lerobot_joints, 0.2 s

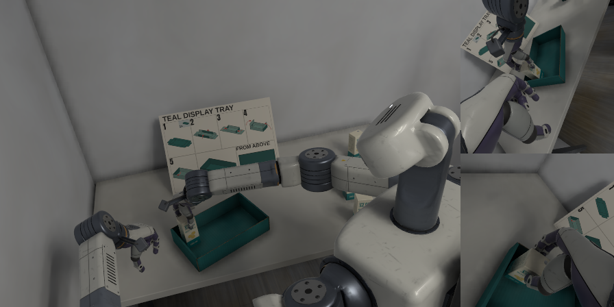R joints 81 -14 -86 44 46 -71 67, 682 150 100, 0 1 -100, 100 -4 0, 33, tips 16 21 124, 24 69 125, 6 69 125, -10 43 56, -22 42 51. L joints 74 66 -67 90 108 -70 -43, 557 332 172, 0 0 -100, -47 88 0, 30, tips 15 -15 125, 15 -78 125, 6 -44 74, -10 -40 66, -22 -39 60. Torso joints 639. Base. Camera -223 536 987, 70 -45 -56, -60 -80 -11
{"right_j1.pos": 80.9, "right_j2.pos": -14.3, "right_j3.pos": -85.9, "right_j4.pos": 43.6, "right_j5.pos": 45.9, "right_j6.pos": -70.5, "right_j7.pos": 66.7, "right_grip.pos": 34, "right_thumb_x.pos": 16.0, "right_thumb_y.pos": 21.3, "right_thumb_z.pos": 124.5, "right_index_x.pos": 23.6, "right_index_y.pos": 68.9, "right_index_z.pos": 125.5, "right_middle_x.pos": 5.8, "right_middle_y.pos": 68.8, "right_middle_z.pos": 125.3, "right_ring_x.pos": -9.9, "right_ring_y.pos": 42.5, "right_ring_z.pos": 55.9, "right_little_x.pos": -22.1, "right_little_y.pos": 41.9, "right_little_z.pos": 51.2, "left_j1.pos": 73.8, "left_j2.pos": 66.4, "left_j3.pos": -67.1, "left_j4.pos": 89.7, "left_j5.pos": 108.2, "left_j6.pos": -69.8, "left_j7.pos": -43.5, "left_grip.pos": 32, "left_thumb_x.pos": 14.6, "left_thumb_y.pos": -15.4, "left_thumb_z.pos": 124.6, "left_index_x.pos": 15.3, "left_index_y.pos": -77.9, "left_index_z.pos": 125.3, "left_middle_x.pos": 6.5, "left_middle_y.pos": -43.6, "left_middle_z.pos": 74.0, "left_ring_x.pos": -10.3, "left_ring_y.pos": -40.2, "left_ring_z.pos": 66.4, "left_little_x.pos": -21.5, "left_little_y.pos": -39.3, "left_little_z.pos": 59.6, "t1.pos": 639.4, "forward.pos": 0.0, "left.pos": 0.0, "turn_left.pos": 0.0}

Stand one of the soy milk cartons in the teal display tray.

{"right_j1.pos": 80.8, "right_j2.pos": -14.6, "right_j3.pos": -85.9, "right_j4.pos": 42.9, "right_j5.pos": 46.0, "right_j6.pos": -70.3, "right_j7.pos": 66.3, "right_grip.pos": 20, "right_thumb_x.pos": 17.0, "right_thumb_y.pos": 21.3, "right_thumb_z.pos": 124.4, "right_index_x.pos": 23.6, "right_index_y.pos": 68.9, "right_index_z.pos": 126.5, "right_middle_x.pos": 5.8, "right_middle_y.pos": 67.7, "right_middle_z.pos": 125.3, "right_ring_x.pos": -10.0, "right_ring_y.pos": 42.7, "right_ring_z.pos": 55.6, "right_little_x.pos": -21.4, "right_little_y.pos": 41.0, "right_little_z.pos": 52.0, "left_j1.pos": 73.8, "left_j2.pos": 66.4, "left_j3.pos": -67.1, "left_j4.pos": 89.6, "left_j5.pos": 108.2, "left_j6.pos": -69.9, "left_j7.pos": -43.5, "left_grip.pos": 32, "left_thumb_x.pos": 14.1, "left_thumb_y.pos": -15.5, "left_thumb_z.pos": 124.5, "left_index_x.pos": 15.4, "left_index_y.pos": -77.9, "left_index_z.pos": 125.3, "left_middle_x.pos": 6.5, "left_middle_y.pos": -43.6, "left_middle_z.pos": 73.6, "left_ring_x.pos": -10.3, "left_ring_y.pos": -40.2, "left_ring_z.pos": 66.4, "left_little_x.pos": -21.2, "left_little_y.pos": -39.3, "left_little_z.pos": 59.7, "t1.pos": 639.3, "forward.pos": 0.0, "left.pos": 0.0, "turn_left.pos": 0.0}
